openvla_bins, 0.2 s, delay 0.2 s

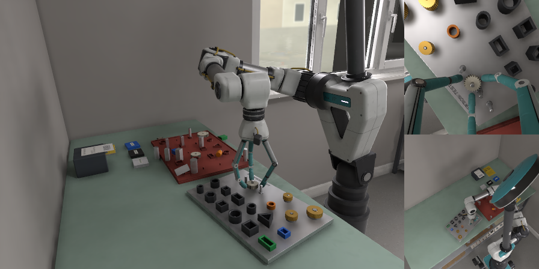R 155 145 826, 5 94 34, -84 -14 52, 42, tips 0 -27 199, 25 15 199, -22 13 199. Base. Camera 1301, -5 -94 -34

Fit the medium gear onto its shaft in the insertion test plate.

127 119 125 128 128 128 64 128 128 128 128 128 128 128 128 128 128 128 128
